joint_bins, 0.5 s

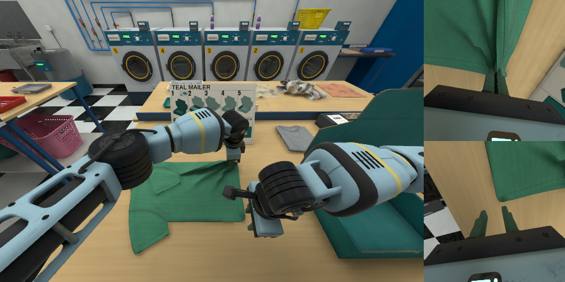R joints 111 38 -95 137 -105 84 10, 340 -111 82, 10 7 -99, 100 0 10, 33. L joints 108 -7 -94 52 -95 80 -30, 572 -82 48, 6 -5 -100, 100 0 6, 3. Torso joints 420. Base. Head 0 42. Camera 191 0 514, 74 0 -67, 0 -100 0

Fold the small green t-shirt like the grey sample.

128 128 128 128 128 128 128 76 123 122 128 128 131 131 134 14 128 128 128 128 128 128
